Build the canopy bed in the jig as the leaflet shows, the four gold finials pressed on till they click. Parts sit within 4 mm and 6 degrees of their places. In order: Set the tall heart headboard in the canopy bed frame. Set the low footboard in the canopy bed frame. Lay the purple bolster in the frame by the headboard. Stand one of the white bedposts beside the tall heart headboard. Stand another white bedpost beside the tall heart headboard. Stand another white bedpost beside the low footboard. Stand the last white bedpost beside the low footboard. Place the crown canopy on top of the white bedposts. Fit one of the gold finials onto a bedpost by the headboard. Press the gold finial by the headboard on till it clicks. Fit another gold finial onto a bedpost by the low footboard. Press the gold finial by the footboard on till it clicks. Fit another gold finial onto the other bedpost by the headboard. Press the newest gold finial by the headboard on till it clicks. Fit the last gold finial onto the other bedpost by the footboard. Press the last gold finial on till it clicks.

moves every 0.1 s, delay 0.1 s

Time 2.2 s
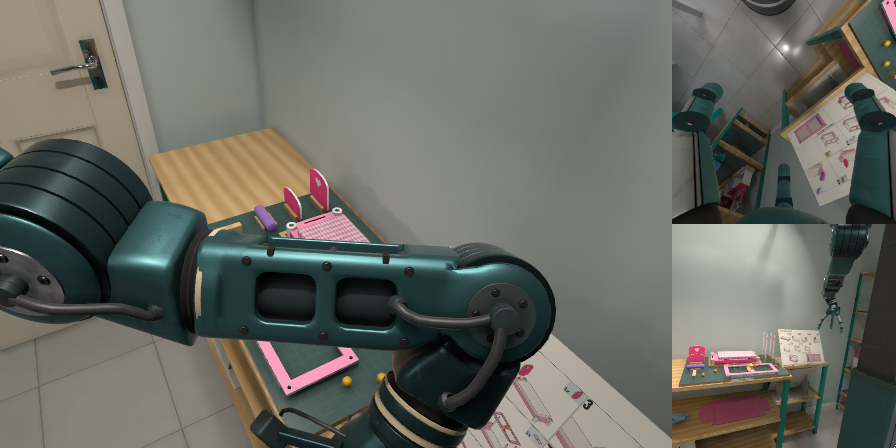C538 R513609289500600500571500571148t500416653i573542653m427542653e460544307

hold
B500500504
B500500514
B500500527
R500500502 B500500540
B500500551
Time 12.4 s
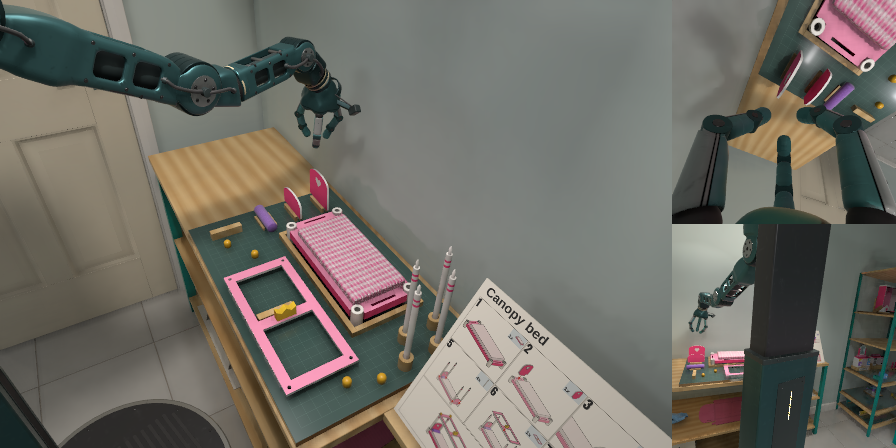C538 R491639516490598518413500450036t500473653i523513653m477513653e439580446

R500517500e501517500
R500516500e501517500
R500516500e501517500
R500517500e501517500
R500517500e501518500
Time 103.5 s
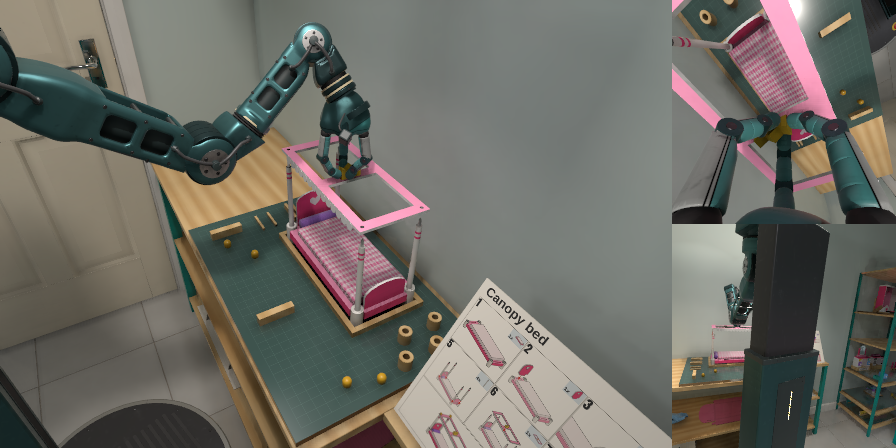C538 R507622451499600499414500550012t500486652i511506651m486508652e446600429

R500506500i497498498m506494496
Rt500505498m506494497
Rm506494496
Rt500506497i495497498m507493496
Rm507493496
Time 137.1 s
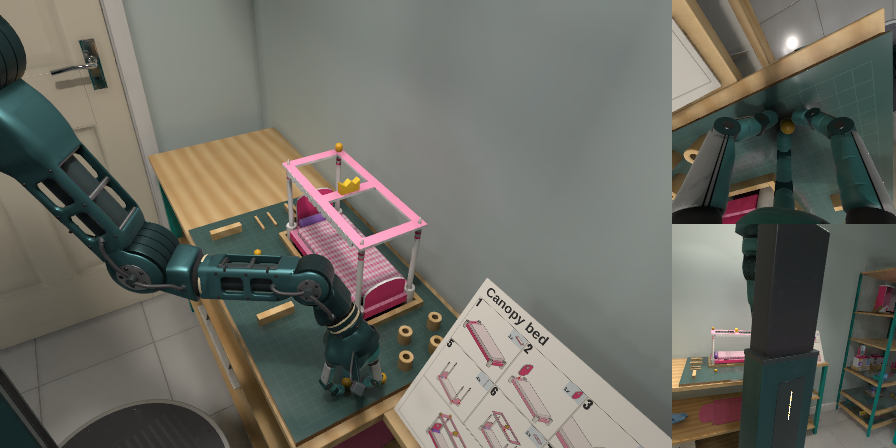C538 R511687374501600500409501542017t500484653i516509653m485508653e429623387

Rt500515492i481489488m518489488
Rt500518491i478487486m522487486
Rt500519489i474485482m526485482
R500495500m525486483
R500487500t500518490m524487483
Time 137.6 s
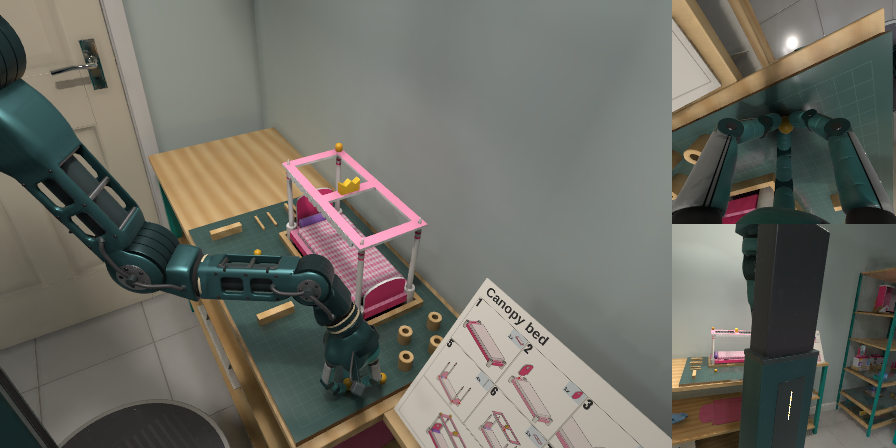C538 R511687374501600500409501542011t500488651i513508651m489507651e429623387

R499477504t500517490i475486483
R499469511t500517491i476486484m523487484
R499462517
R498458521500500501500t500516491m522488485
R498456523
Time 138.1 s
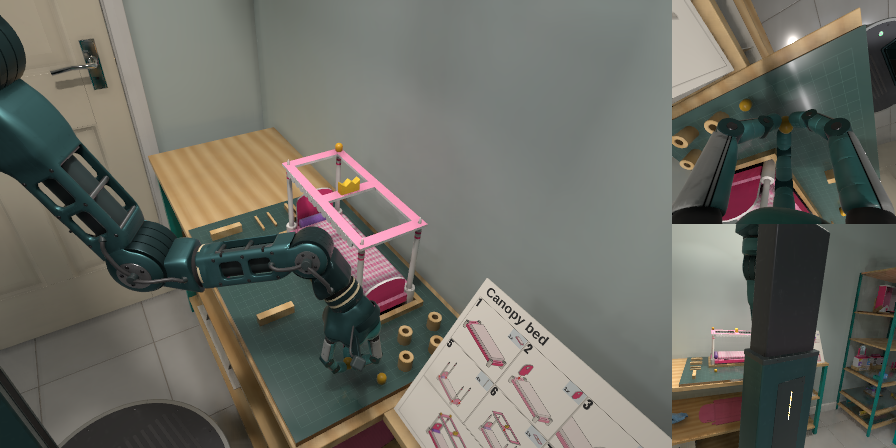C538 R511673379501600500409501542011t500488651i513508651m489507651e428624389

R498456524i477487485m522488485
R499456524t500515491i477487485m522489485
R499456524i477487485m521489486
R500456525i477487485m521489486
R501458524m522489486
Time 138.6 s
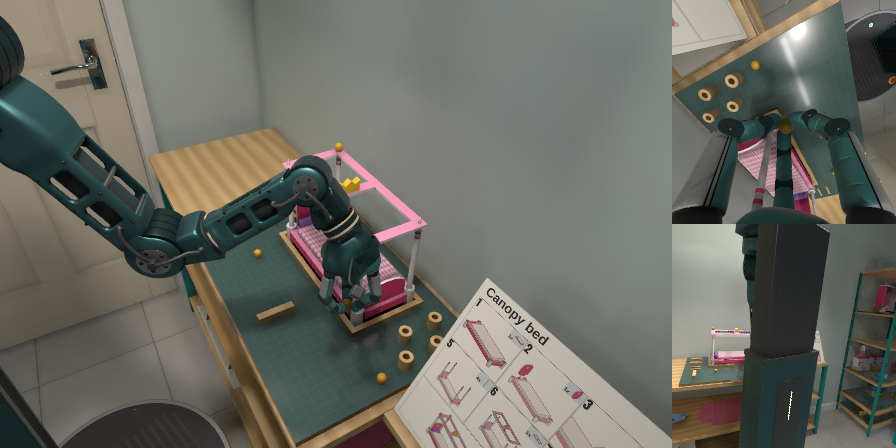C538 R510648392501600500409501542011t500488651i513508651m489507651e434621394

R503462524i476487484m522489485
R505467523t500516491i476487484m522489485
R507472522i476487484m522489485
R509477520i476487484m523489485
R510483518i476487484m523489485
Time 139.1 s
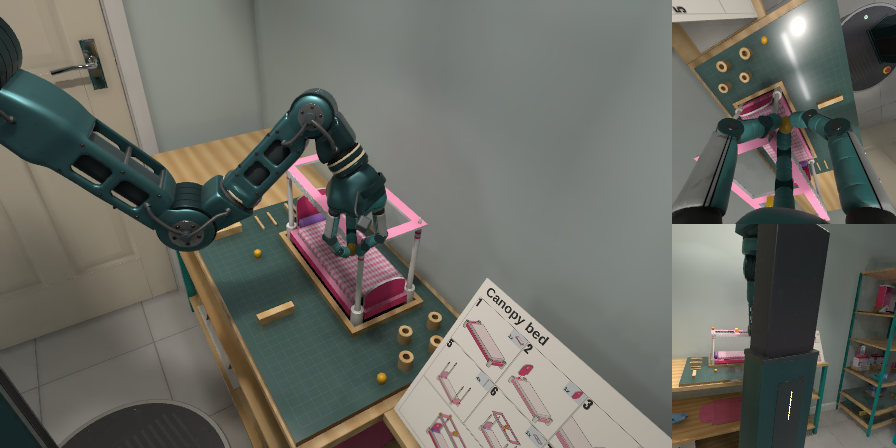C538 R511629404501600500409501542011t500488651i513508651m489507651e445612401

R509490515501500501500i476487484m523489485
R507498510i476487484m523490485
R503506505i476487484m523490485
R500508501500500499500i476487484m523490485
Ri476487484m523490486
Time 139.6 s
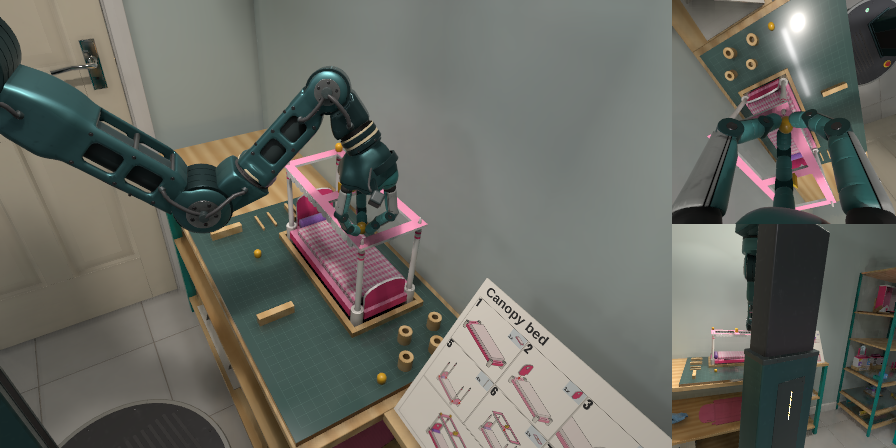C538 R515625411499600500409499542011t500488651i513508651m489507651e449608405

Ri475487484m523490486
Ri475488484m523490486
Ri475488484m523490485
Rt500515492i476488484m523490485
Ri476488484m523491485
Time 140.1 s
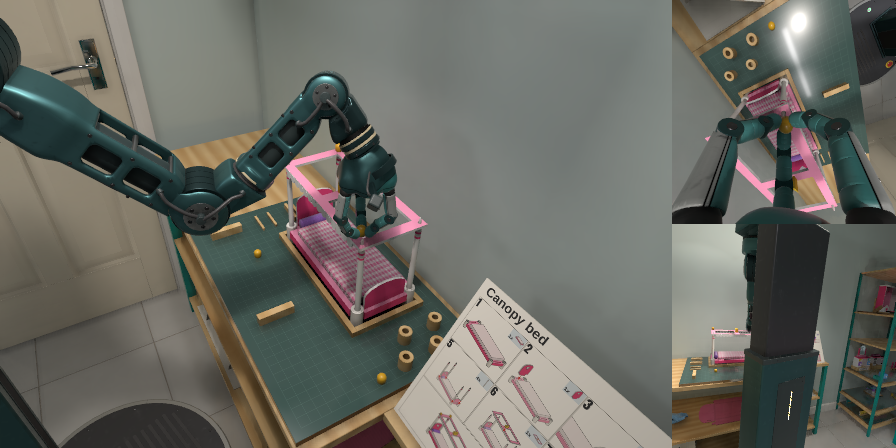C538 R515626411500600500409500542011t500488651i513508651m489507651e449609405

R501500500499500500500i476488484m523491485
R502500500498500500500i476488484m523491485
R503502501i476488485m522491486
R502506501499500500500i476488485m522491486
R500507500i476488484m522491486
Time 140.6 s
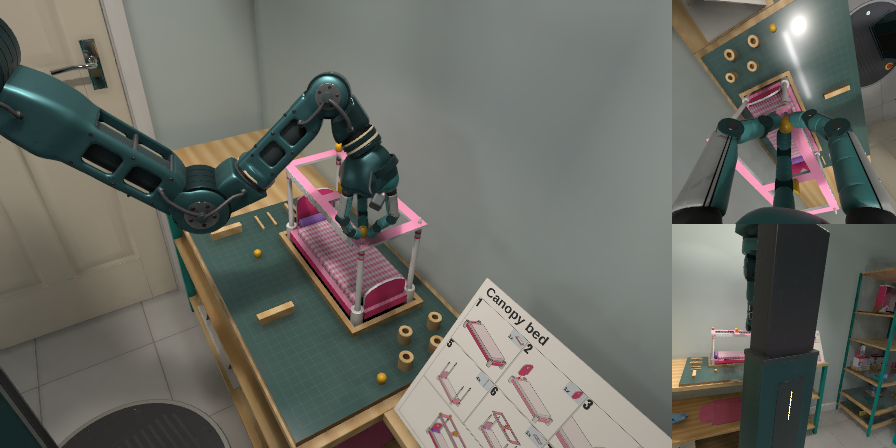C538 R516627411500600498409501542011t500488651i513508651m489507651e449608406

R499506500i476488484m522492486
R500506500i476488484m522492486
R500506500i476489484m522492486
R500507500i476489484m523492486
R500510500i476489484m523492486
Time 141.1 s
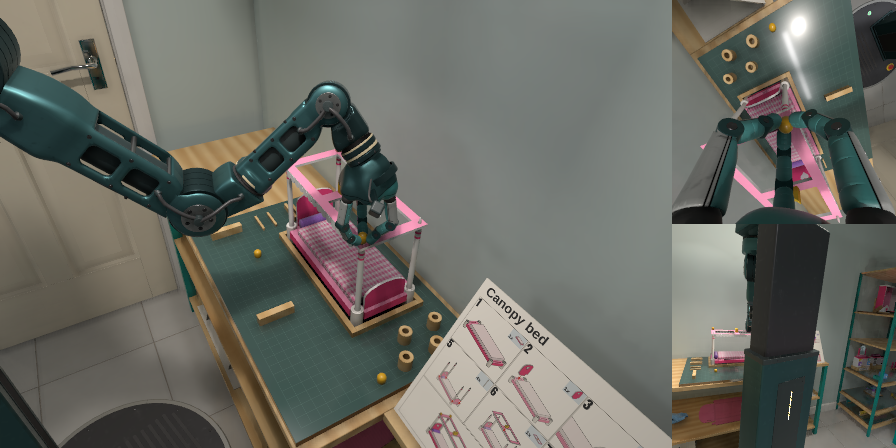C538 R516630411500600498409501542011t500488651i513508651m489507651e447610405

R500511500i476489484m523492486
R499513500500500500500i476489485m522492487
R499515500i475489484m523492486
R499516500t500518490i475486484m523487484
R500517500
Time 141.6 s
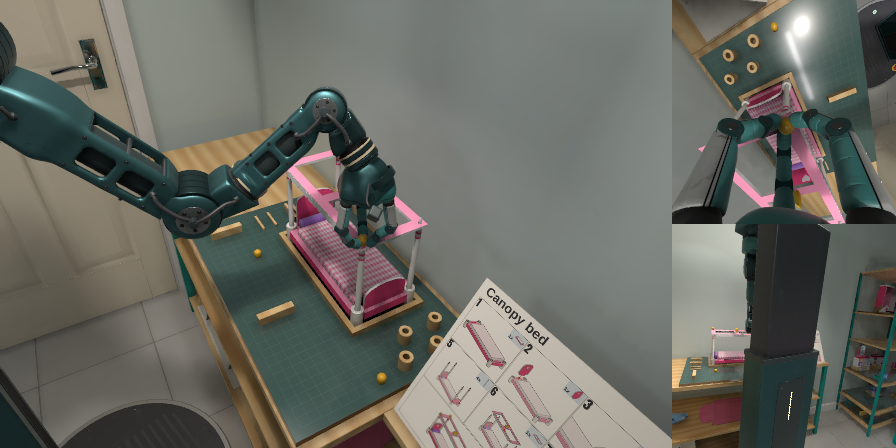C538 R516632411503600498409503542010t500488651i514508650m489506650e446611405

Rt500518489i474485483m523487483
R500514500
R499509500
R500503500t500519489m524486483
R500498500i473484482m524486482
R500496500
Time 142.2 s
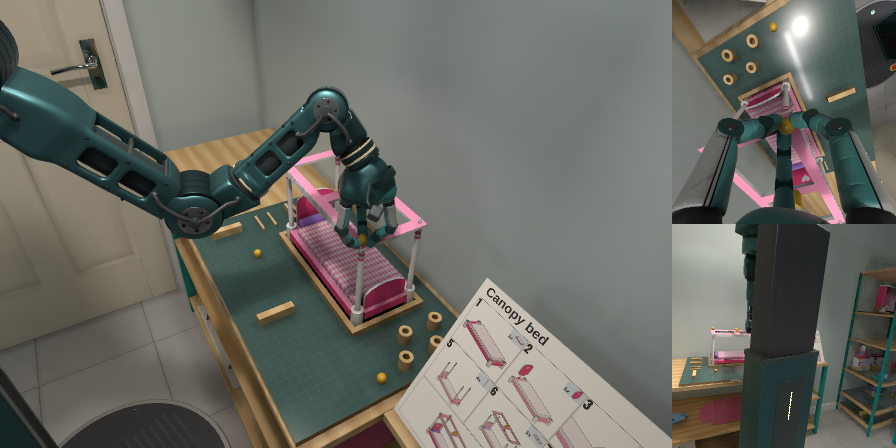C538 R516632411501600498409502542010t500488650i514508651m490506650e446610405

R499496500
Rt500518489m523487483
hold
Rt500517490i473485482m523487484
R501500500
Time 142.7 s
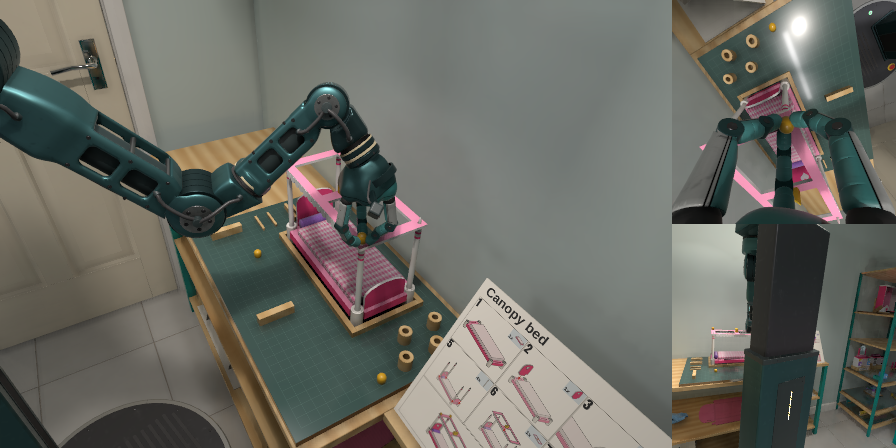C538 R516631411501600498409501542010t500488650i514508651m490506650e447610405

hold
Rt500516491i475485483m522488485
Rt500508496i487493493m511494494
Rt500499500i499500500m501500500
Ri501500500m499500500
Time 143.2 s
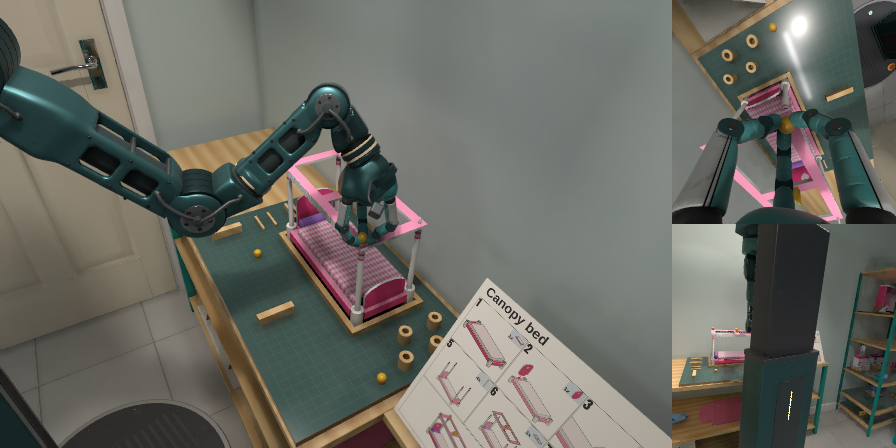C538 R516631411501600498409501542010t500488651i514508651m489506650e447610405

Rt500499500i501501500m499501500
Rt500499499i501501499m499501499
Rt500497499i502501499m498501499
Rt500496499i503502499m497502499
Rt500498500i502501500m498501500
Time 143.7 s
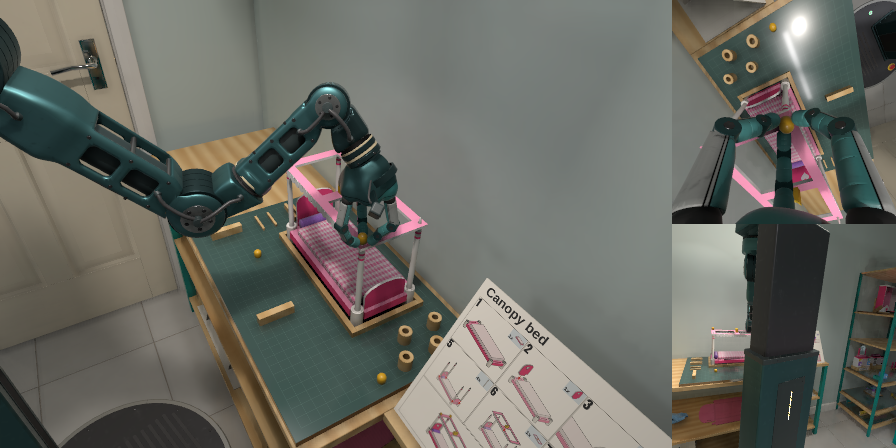C538 R516631411501600498409501542016t500485650i517510651m487507650e447610405

Rt500497501m497502501
Rt500497502i500500501m497502502
R499499500501500500500t500496502i500500501m496502502
R498496499502500501500
R498495499t500498501
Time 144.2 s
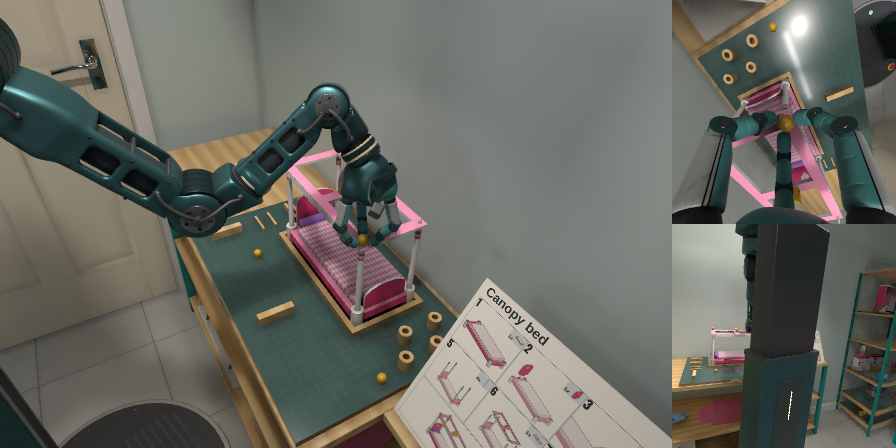C538 R516630411500600499409501542025t500480652i519511652m482510652e447610405

R499497500501500500500
Rt500499500
hold
Rt500501500
Rt500505500i496498500m504498500
hold
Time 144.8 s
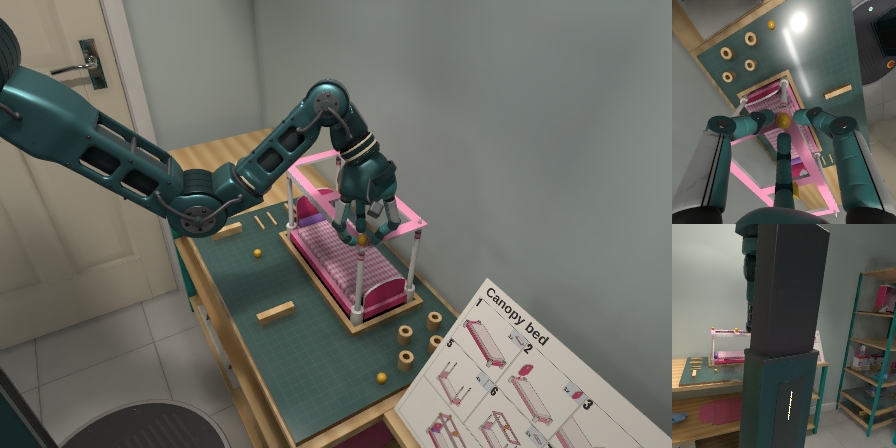C538 R516629411500600500409500542027t500478652i519511652m481511652e447610405

Rt500505500i496498500
Rt500505500i496498500m504498500
Rt500504500i496498500m504498500
Rt500501500i498499500m502499500
Rt500505497i493496496m506496496
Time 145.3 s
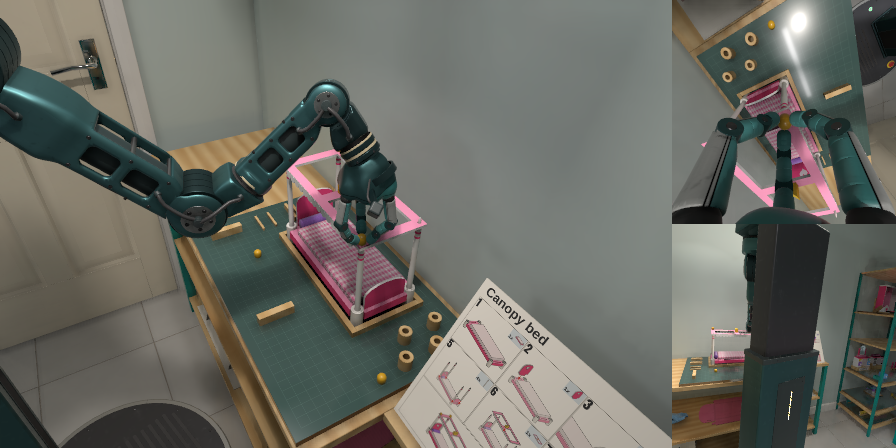C538 R516629411500600500409500542014t500486653i514508653m487508653e447610405

hold
Rt500506498m506496497
hold
R500503500i497498499
R500506500m503498499
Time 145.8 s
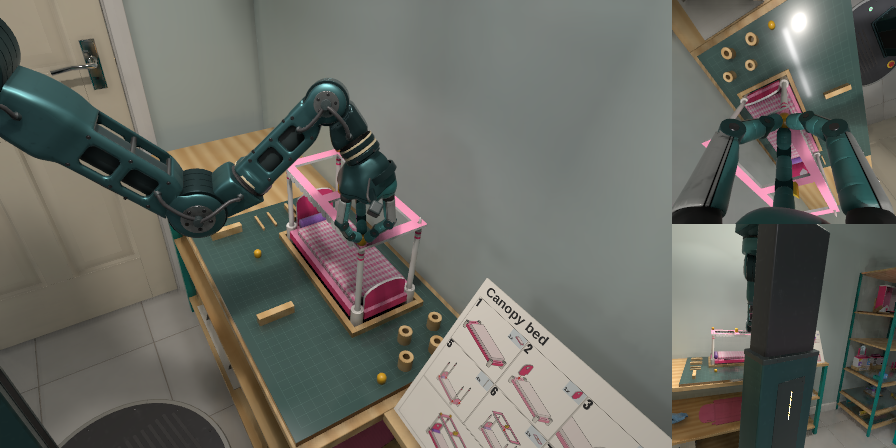C538 R516629411500600500409500542006t500489651i510506650m490506651e448610405

R500509500
R500511500
R500513500
R499514500
R499514500i496498499
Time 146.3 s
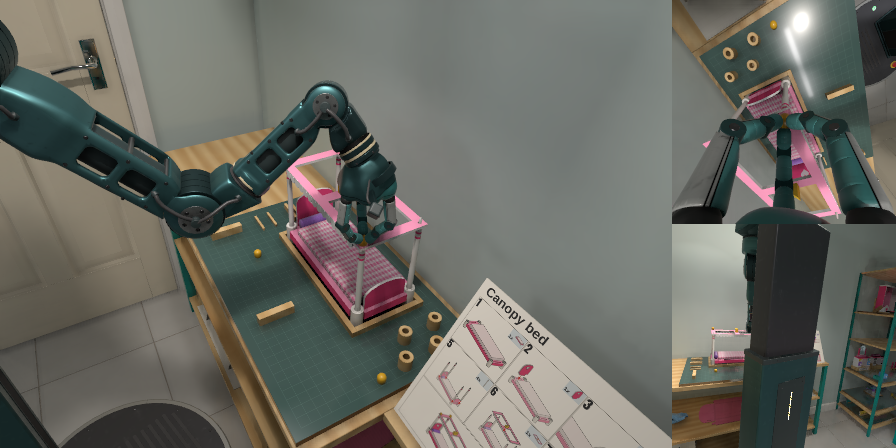C538 R516630411502600501409501542006t500489651i510506650m490506650e447610405

hold
R499511501
R499507501
R500503500
R500501500
R499500500
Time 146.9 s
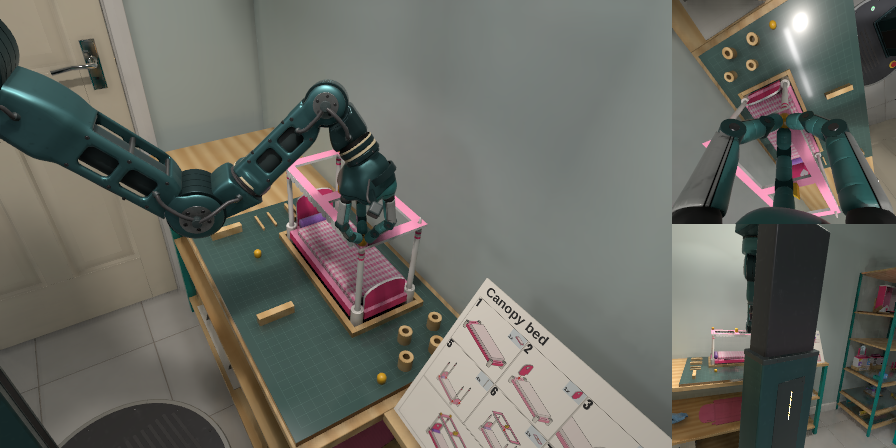C538 R516629411501600500409501542006t500489651i510506651m490506651e447610405

Rm504498498
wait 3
Rt500501499i498499499m502499499
Rt500499500i501500500m499500500
hold
Rt500498500i502501500m498501500
Rt500497500i502501500m498501500
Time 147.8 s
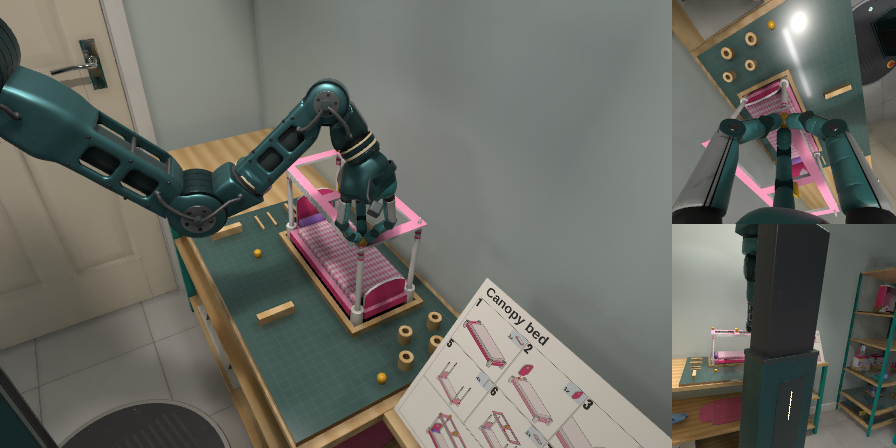C538 R516629411500600500409500542008t500488651i511506651m489506651e448610405

Rt500496500i503502500m497502500
Rt500490501i508505501m492505501
hold
Rt500494501i505503501m495503501
Ri502501501m498501501
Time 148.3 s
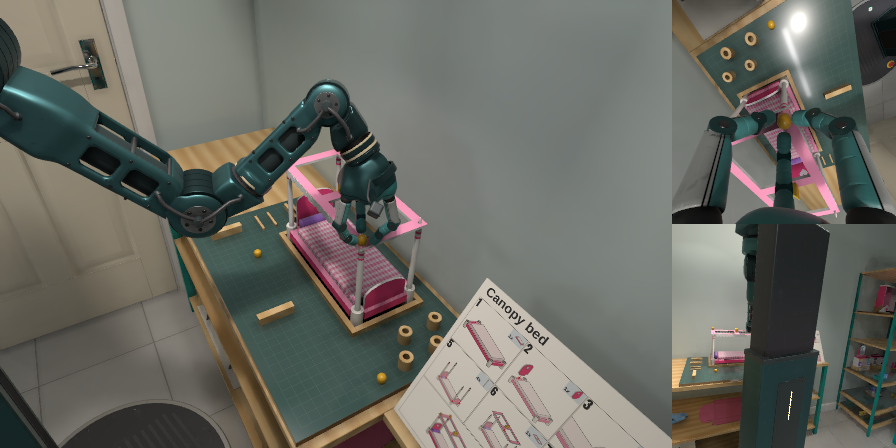C538 R516629411500600500409500542026t500478652i518510652m482510652e447610405

R500502500
R500505500
R500505500
hold
hold
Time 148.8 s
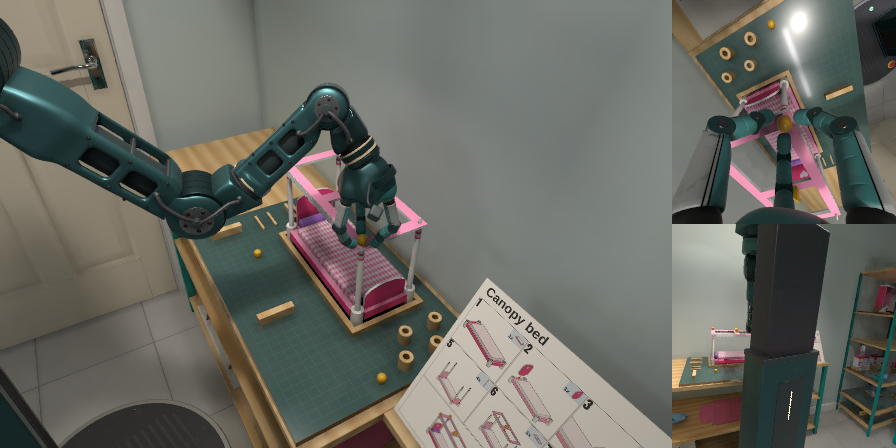C538 R516631411500600500409500542028t500478652i519511652m481511652e447610405

Rt500501500
Rt500505500i496498500m504498500
hold
Rt500505500i496498500m504498500
Rt500505500i496498500m504498500
Rt500505500i496498500m504498500
Rt500501500i499500500m501500500
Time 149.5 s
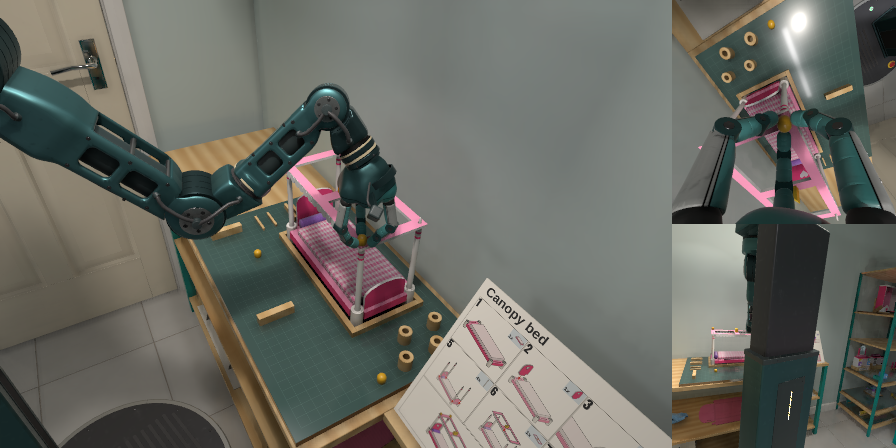C538 R516631411500600500409500542018t500484653i515509652m485509652e447610405

Rt500508496i489494494m511494494
Rt500514492i481489488m519489488
Rt500515491i480489487m519489487
Rt500514493i482490489m517490489
Rt500513493i482489488m517490489
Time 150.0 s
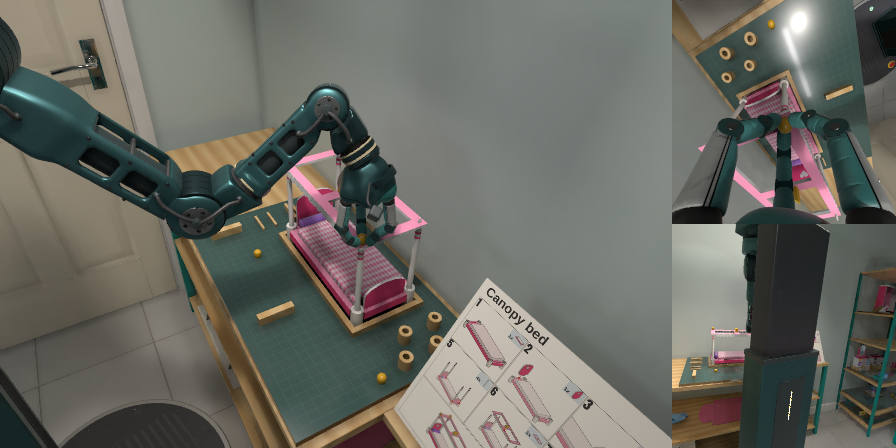C538 R516631411500600500409500542011t500487651i513507652m488507651e447610405

Rt500514492i480489487m518489488
R500499500m519489488
R500498500
hold
R500499500
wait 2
R500502500t500515492i479488486
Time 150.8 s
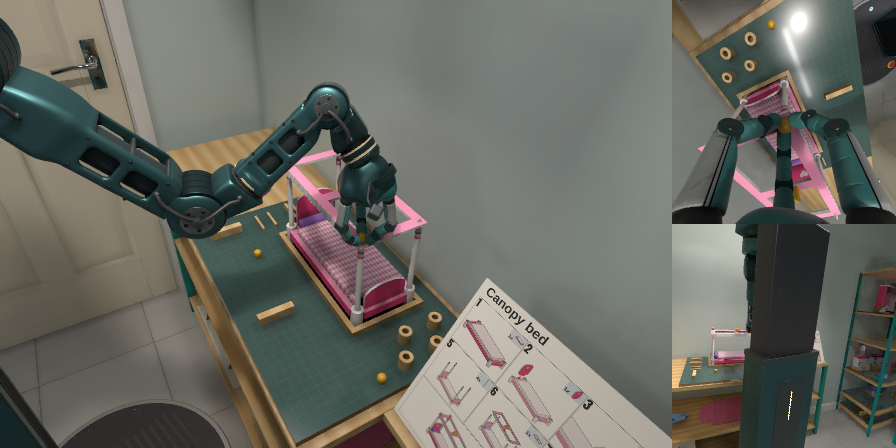C538 R516630411500600500409500542011t500487651i513507651m488507651e447610405

R500504500
R500504500
hold
hold
Rt500507496i489494494m510494494
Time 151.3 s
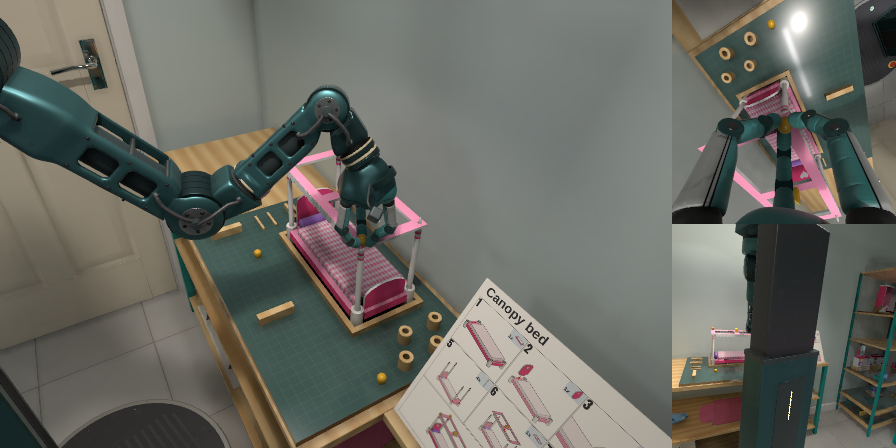C538 R516631411500600500409500542014t500485651i514508652m487508652e447610404

Rt500499500i499500500m501500500
Ri501500500m499500500
Rt500499500i501501500m499501500
Rt500499500i501501500m498501500
Rt500497500i502501500m498501500
Rt500490500i507504500m492504500
Ri507504500m492505500
Rt500493501m491505501
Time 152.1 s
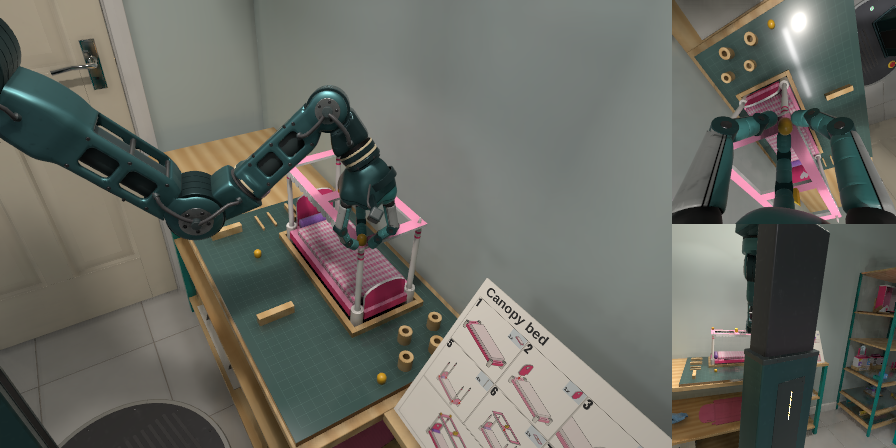C538 R516632411500600500409500542028t500477652i519511652m481511651e447610404

hold
R500494500m498501501
R500483500
R506483494500504500500m501499500
R518493483500511500500
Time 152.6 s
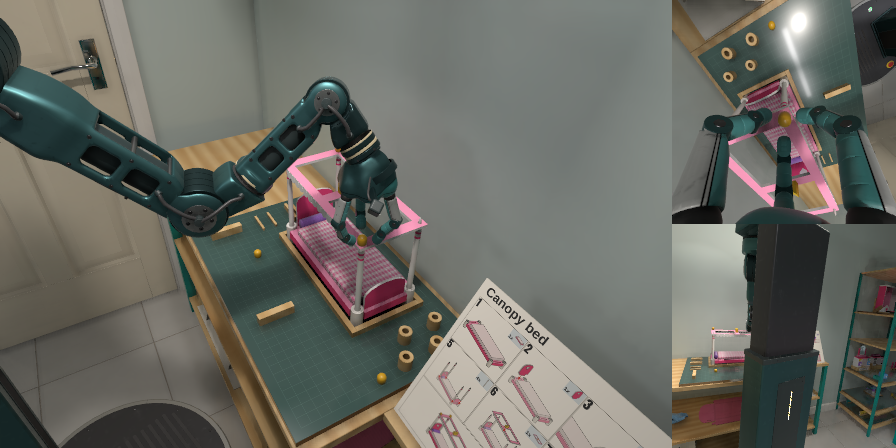C538 R517626410500600500410500544035t500475652i522513652m477513652e449608405

R524510474500516500500
R523526470500517500500
R516539471500514500500
R507546475500511499500
R500549477500509499500
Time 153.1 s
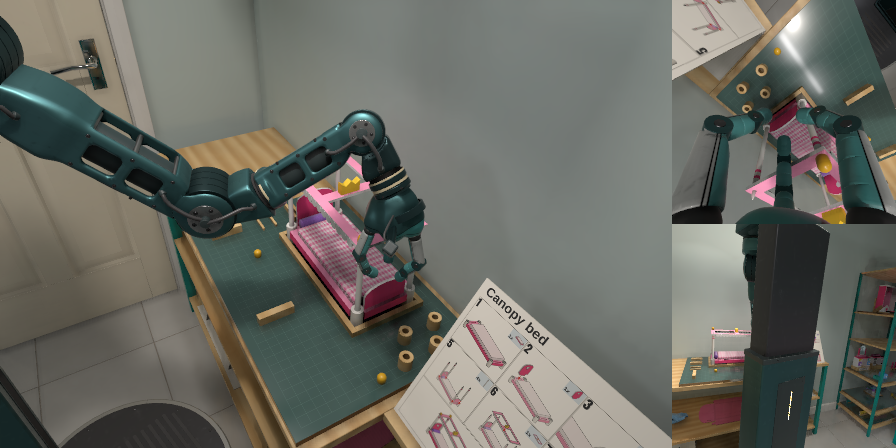C538 R526642395499600501426499567035t500475653i522513652m477513652e452607398

R499549478499508499500
R500547479499508499500
R500544481500508500500
R500538483500507500500
R500533484500506499500
